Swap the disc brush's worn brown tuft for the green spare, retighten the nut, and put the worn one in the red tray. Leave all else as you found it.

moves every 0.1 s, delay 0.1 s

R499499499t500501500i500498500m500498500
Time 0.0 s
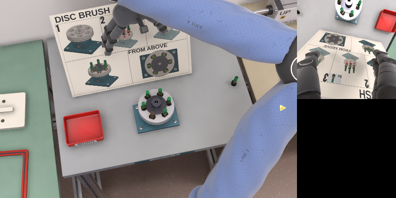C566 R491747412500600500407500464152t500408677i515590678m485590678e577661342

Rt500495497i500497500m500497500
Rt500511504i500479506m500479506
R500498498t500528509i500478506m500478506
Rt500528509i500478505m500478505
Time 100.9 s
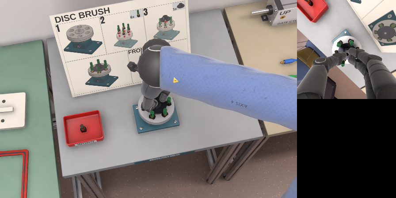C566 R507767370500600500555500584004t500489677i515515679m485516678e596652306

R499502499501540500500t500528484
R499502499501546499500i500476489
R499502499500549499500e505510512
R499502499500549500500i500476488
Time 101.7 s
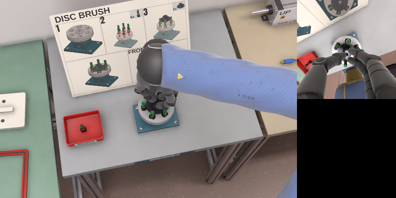C566 R507767371500600500593500464004t500488677i515514679m485515678e603662316

R499502499500549500500
R499502499500549500500e504510510
R499502499500549500500
R499502499500549500500e504510509
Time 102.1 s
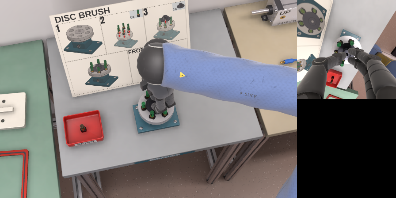C566 R507767371500600500545500411004t500488677i515514679m485515678e605665320

R499502499500548500500
R499502499500547500500e503509508
R499502499500547500500
R499502499500547500500
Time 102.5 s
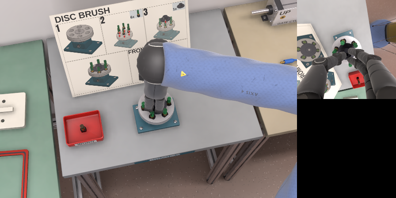C566 R507767370500600500474500403004t500488677i515514679m485515678e606669322

R499502499500547500500e503509508
R499502499500547500500
R499502499500547500500e503508507
R499502499500546500500
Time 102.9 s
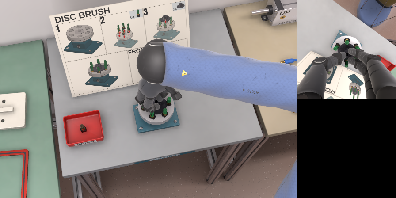C566 R507767370500600500418500443004t500488677i515514679m485515678e607672325

R498502499500545500500e499497497
R499502499500544500500e497493494
R499502499500545499500
R499502499500547500500e503508506
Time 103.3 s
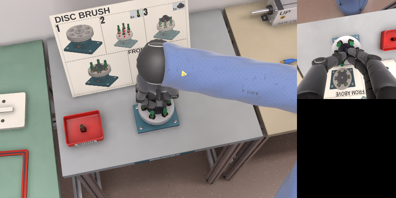C566 R507767370500600500400500508004t500488677i515514679m485515678e607671324

R499502499500546500500
R499502499500544500500e503508506
R499502499500543500500e499495495
R499502499500539500500e496487488
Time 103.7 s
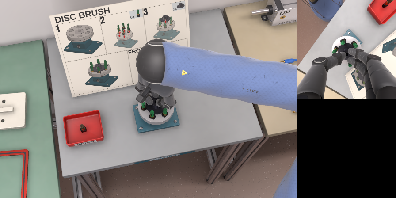C566 R507767370500600500428500569004t500488677i515514679m485515678e607673326

R499502499500532499500
R499502499500519500500
R499502499500507500500e502501500
hold
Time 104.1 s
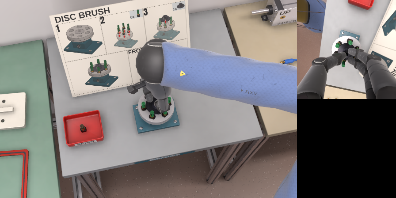C566 R507767370500600500459500591004t500488677i515514679m485515678e606670324

hold
R499501499t500528484e501499499
R499500499500499500500t500521488i500482491m500482492e500496495
R499498498500490500500t500506495i500494496m500494496e500495494
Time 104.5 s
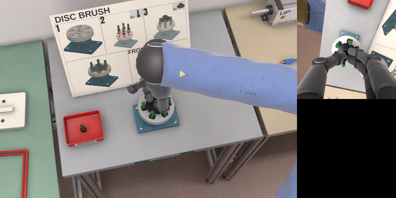C566 R507767370500600500459500591004t500488677i515514679m485515678e606668322

R500497498500478500500t500494499i500504499m500503499
R500495498500466500500t500492500i500506500m500505500
R499494498500457500500t500491502i500506501m500505501e498492492
R499496499500454500500t500496501i500503500e496491491
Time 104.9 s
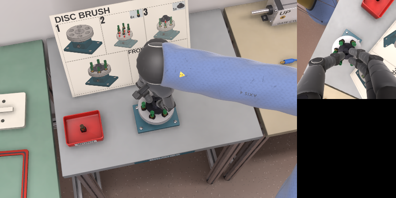C566 R507766370500600500427500568013t500482676i515517678m485518678e605666320

R499498500500454500500i500501500m500501500e497493493
R500499500500454500500
R500499499500453500500e498494494
R499499499500452500500
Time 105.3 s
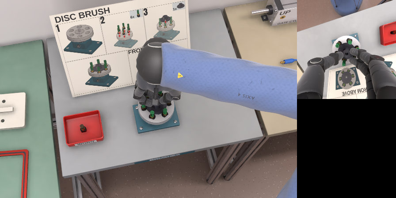C566 R507766370500600500400500504018t500479677i515519678m485519678e603662316

R499498499500451500500e496492492
R499499499500451500500
R499499499500452500500e497492491
R499499499500452501500
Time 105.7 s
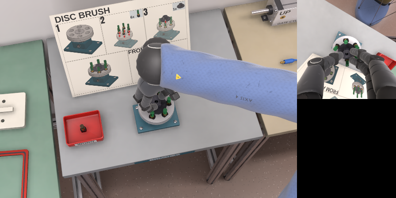C566 R507766370501600500424500435018t500479677i515519678m485519678e601659313

R499498499500452501500e496492491
R499499499501452500500
R498498499501452500500
R499498499500451500500e494492491
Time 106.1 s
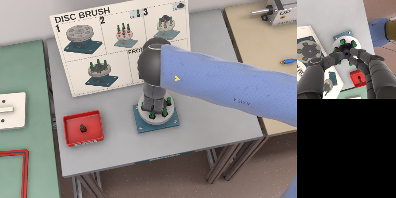C566 R507766370500600500487500401018t500479677i515519678m485519678e598654308

R500499499500451500500
R498499499500452500500e493492490
R499499499500452500500
R499498499500452500500e493492490
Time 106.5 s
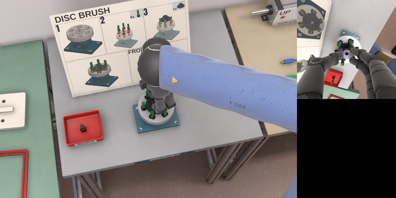C566 R507766371500600500558500419018t500479677i515519678m485519678e595651304

R499498498500452501500
R499499498500451501500e492491490
R499499498500451500500
R499498498500452500500
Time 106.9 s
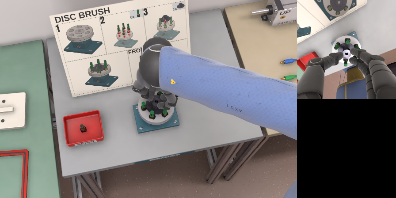C566 R507766371500600500598500480018t500479677i515519678m485519678e591646299

R499499499500452500500e491493490
R500500499500452501500
R499500498500453501500
R499501498500455500500e501501502
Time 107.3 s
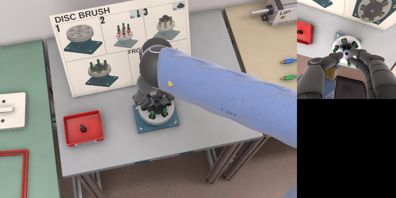C566 R507766370500600500586500551018t500479677i515519678m485519678e586643294

R499502499500458500500e515513518
R500502499500467500500e522519525
R500501499500483500500
R499499498
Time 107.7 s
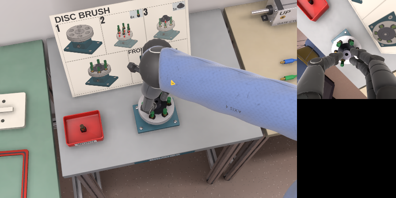C566 R507767370500600500547500588018t500479677i515519678m485519678e591646299

hold
hold
Rt500505500i500495500m500496500e505505507
R500500500e508508511
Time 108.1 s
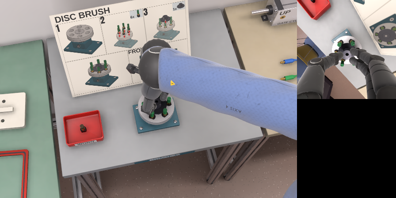C566 R507767370500600500545500589017t500480677i515519678m485519678e591647300

R500500499500501500500t500505500i500495500m500496500e508509511
R499500498500502500500t500505500i500495500m500495500e508509510
R499500499501503500500t500505500i500499500e507509511
R499500499500506500500t500506500m500501500e508511513
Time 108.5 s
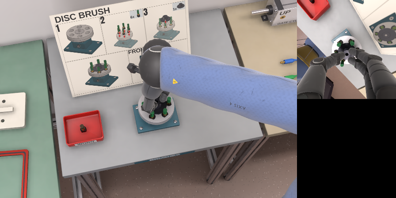C566 R507767370500600500547500588008t500485677i515515679m485515678e594650303

R499501499500515500500t500506499m500500499e514519522
R499502499500526499500t500506498i500494498m500494498
R500503500500537499500t500515492i500485494m500485494
R499502499500545499500t500524486i500478490m500477490
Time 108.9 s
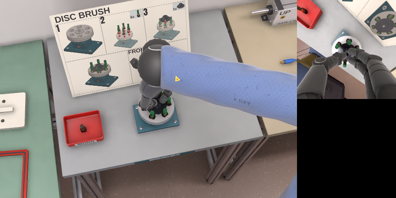C566 R507767370500600500571500571004t500489677i515515679m485516678e599655310

R500502499500549499500t500527484i500475489m500475489
R500502499500549500500
R499502499501549500500e507511510
R499502498500549499500
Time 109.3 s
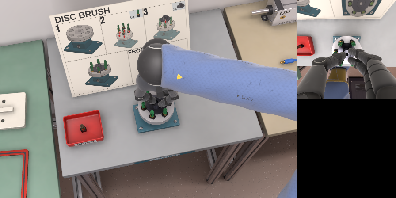C566 R507767371500600500600500506004t500488677i515514679m485515678e602660315

R499502499500549499500e504510510
R499502499500549500500
R499502498500549500500e506510510
R499502499500549500500
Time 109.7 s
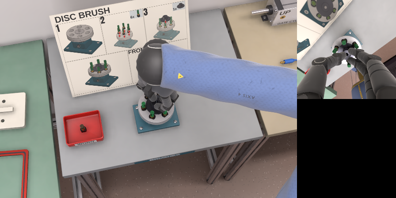C566 R507767371500600500578500437004t500488676i515514679m485515678e604664318

R499502498500549500500e505510509
R499502498500549500500
R499502499500548500500e505510509
R499502499500548500500
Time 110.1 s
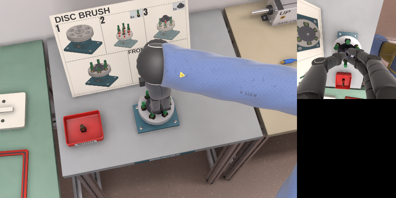C566 R507767370500600500515500401004t500488677i515514679m485515678e605667321

R499502499500547500500e504510508
R499502499500547500500
R499502499500547500500e504509508
R499502499500547500500
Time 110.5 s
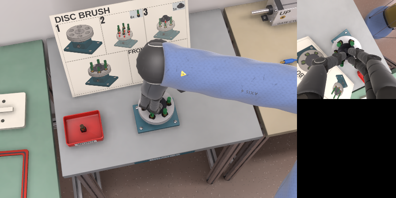C566 R507767370500600500446500416004t500488677i515514679m485515678e606670324

R499502498500547500500e504509507
R499502499500546500500
R499502499500545500500e500500500
R499502499500544499500e498493494
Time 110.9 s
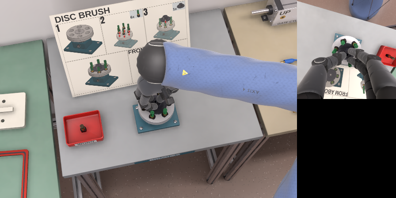C566 R507767370500600500405500470004t500488676i515514679m485515679e608673326

R499502498500545499500e499499499
R499502499500546500500
R499502499500546500500e504508507
R499502499500545499500
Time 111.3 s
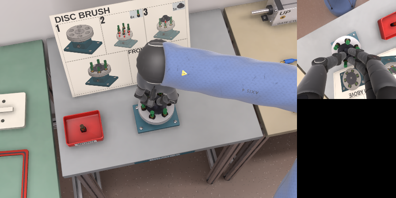C566 R507767370500600500407500537004t500488677i515514679m485514678e607672326

R499502498500544499500e499499499
R499502498500540500500e497487487
R499502498500535500500e497490491
R499502498500524499500
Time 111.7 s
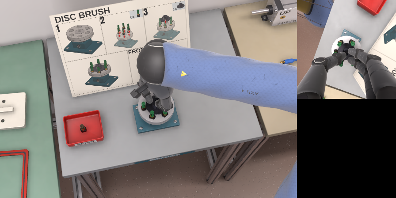C566 R507767370500600500446500584004t500488677i515514679m485514679e607670324

hold
R499502498500502500500
hold
hold
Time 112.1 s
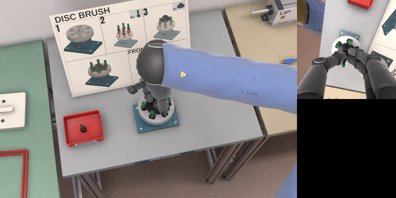C566 R507767370500600500459500591004t500488677i515514679m485514679e606669323

Rt500524486i500480490m500479490
R499500498t500511494i500490495m500490495
R499499498500494499500t500496499i500502499m500501499
R500497498500483500500t500492500i500505499m500505499
R500495498500471500500t500491501i500506500m500505500e500496495
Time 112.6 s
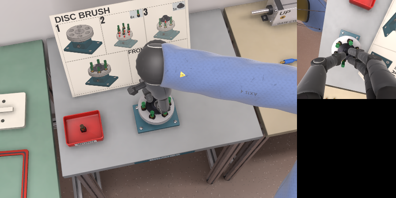C566 R507768370500600500453500588006t500487675i515514678m485515678e606669323

R500495499500461500500t500494501e497492493
R499496499500455500500t500498500i500502500e496493493
R499498499500454500500e497494494
R499499499500453500500
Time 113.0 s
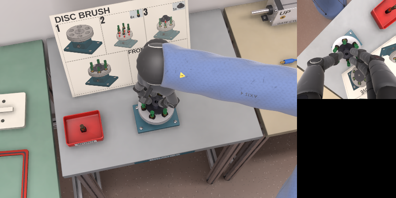C566 R507766370500600500411500545018t500479676i515519678m485519678e605666320

R499499499500453500500e497494495
R500499500500454500500
R499498499500454500500e497493493
R499499499500452500500
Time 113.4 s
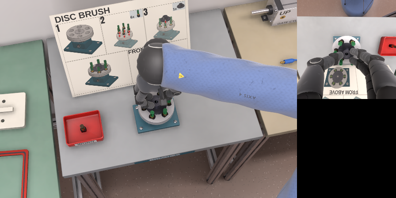C566 R507766370500600500403500476018t500479676i515519678m485519678e604663317

R499498499500452500500e496493493
R499499499500452500500
R499499499500452500500e496493492
R499499499500452500500
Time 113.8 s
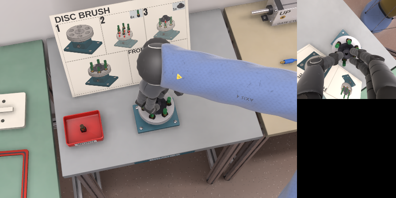C566 R507766370500600500444500417018t500479676i515519678m485519678e602659314

R499498499501451500500e496492491
R499498499500451500500
R499499499500452500500e495492492
R499499499500452501500
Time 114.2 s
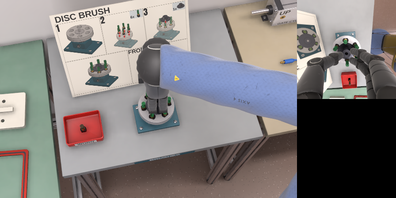C566 R507766370501600500516500401018t500479676i515519678m485519678e599656310

R499498499500452501500e495492491
R499499499500452500500
R498498498501452500500
R499499498500452500500e493492490
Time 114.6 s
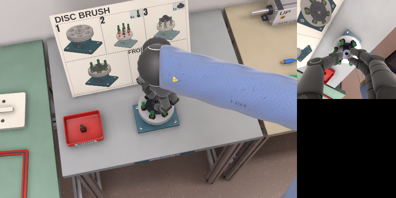C566 R507766370500600500578500438018t500479676i515519678m485519678e595651305

R500499499500452500500
R499499499500451501500e492492489
R499499498500451501500
R499499498500452500500
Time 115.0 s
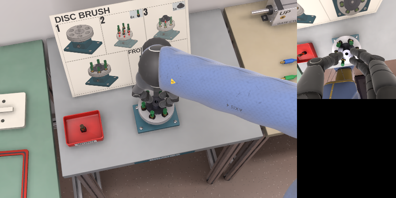C566 R507766370500600500600500508018t500479676i515519678m485519678e592647300

R499499498500452500500
R499500498500452500500
R500502499500455500500e505504505
R499502499500461501500e519517521
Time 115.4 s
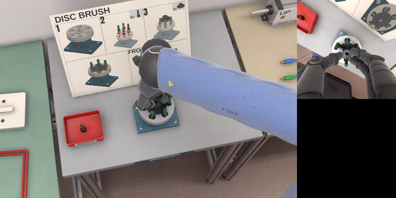C566 R507767370501600500569500572018t500479676i515519678m485519678e588644296

R500502499500476501500e518516520
R500500499500492500500
hold
hold
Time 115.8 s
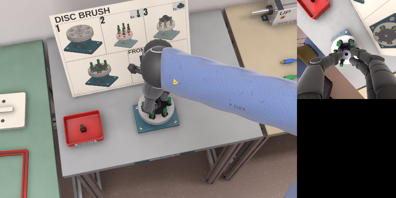C566 R507768370500600500545500589018t500479676i515519678m485519678e593648301

Rt500502500i500497500m500497500e504505507
R500500499t500504500i500496500m500496500e507509510
R500500499500501500500i500496500m500495500e507509511
R499499499500502500500t500504500i500496500m500495500e507509510
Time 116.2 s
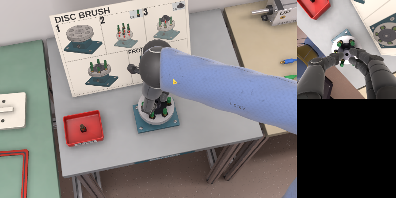C566 R507768370500600500546500589013t500482676i515517678m485517678e594650303

R499499499500503500500t500504500i500496500m500495500e507509511
R499500498500506500500t500504500i500501500m500499500e508511513
R499501498500515499500t500505500i500501500m500500499e513519522
R499501499500526499500t500505500m500500499
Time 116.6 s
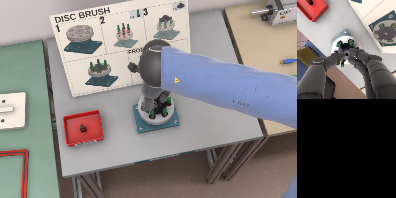C566 R507768370500600500553500585008t500485677i515516678m485515679e598653307

R499501500500537500500t500505500
R499502500500545500500t500506500
R500502500500549499500t500506497i500494498m500494498
R500502500500550499500t500516491i500485494m500486494e504510510
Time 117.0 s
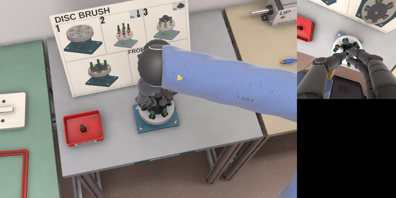C566 R507767370499600500591501542005t500489677i515516678m485516678e602660314

R500503500501549499500t500526484i500477489m500478490
R500502500501548499500t500527484i500477489m500477490
R500502500500548499500m500478490e504509510
R500502500500547499500
